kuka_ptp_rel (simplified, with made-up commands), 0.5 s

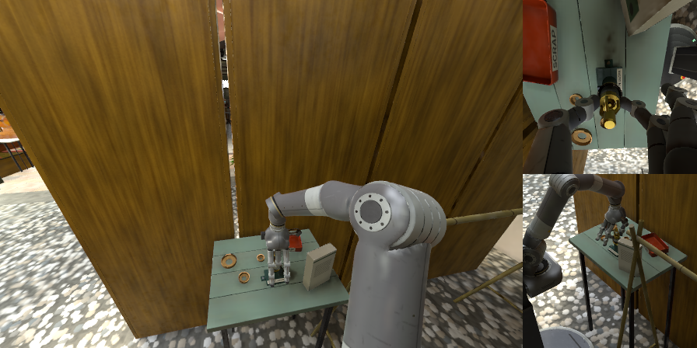R joints 41 26 50 110 -42 64 -173, 555 -1 121, 0 0 -100, -100 8 0, 30, tips 0 -28 176, 30 94 176, 0 25 178, -30 105 172. Torso joints 752. Base. Camera 31 143 776, 90 -14 -42, -15 -99 0

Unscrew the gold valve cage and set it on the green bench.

PTP_REL {A1 -2.71, A2 -1.32, A3 -3.45, A4 -0.14, A5 2.51, A6 -0.54, A7 15.65}
GRIP(41.9)
SET_thumb({thumb_x 0.0, thumb_y -16.0, thumb_z 3.2})
SET_index({index_x 0.0, index_y 4.2, index_z -2.0})
SET_middle({middle_x 0.0, middle_y 22.4, middle_z 5.5})
SET_ring({ring_x 0.0, ring_y 0.9, ring_z -0.9})
